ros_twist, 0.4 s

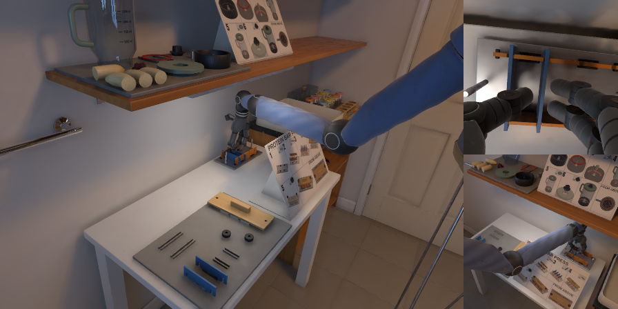R 807 -784 70, 9 -10 -99, -29 -96 7, 18, tips 0 -21 176, 15 21 178, -15 19 178. Base. Camera 443 531 732, 25 -85 -46, -95 -31 6

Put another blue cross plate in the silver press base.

twist: {linear: {x: 0.047, y: 0.187, z: 0.108}, angular: {x: -0.10, y: -0.15, z: 0.00}}
gripper: {position: 0.031}
thumb: {thumb_x: 0.000, thumb_y: 0.000, thumb_z: 0.000}
index: {index_x: 0.000, index_y: -0.003, index_z: 0.001}
middle: {middle_x: 0.000, middle_y: 0.000, middle_z: 0.000}
cmd_vel: {linear: {x: 0.000, y: 0.000}, angular: {z: 0.000}}
